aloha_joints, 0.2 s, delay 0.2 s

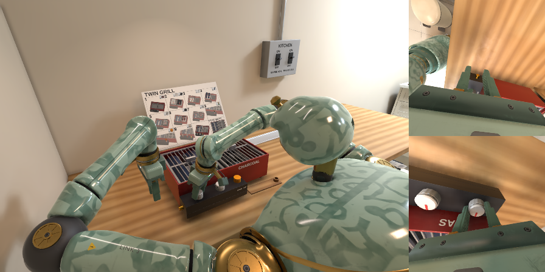R joints 131 -4 -104 91 124 -81 92, 482 109 95, 24 11 -96, -41 91 0, 34. L joints 124 56 -84 110 158 -134 16, 471 268 178, 0 -1 -100, 100 -1 0, 28. Torso joints 194. Base. Camera -46 392 606, 77 -47 -43, -53 -84 -4
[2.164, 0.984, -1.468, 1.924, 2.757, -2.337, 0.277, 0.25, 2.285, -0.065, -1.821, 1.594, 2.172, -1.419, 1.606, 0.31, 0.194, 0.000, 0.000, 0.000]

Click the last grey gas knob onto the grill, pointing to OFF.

[2.166, 0.985, -1.468, 1.924, 2.758, -2.338, 0.277, 0.25, 2.290, -0.066, -1.815, 1.584, 2.190, -1.430, 1.597, 0.00, 0.194, 0.000, 0.000, 0.000]
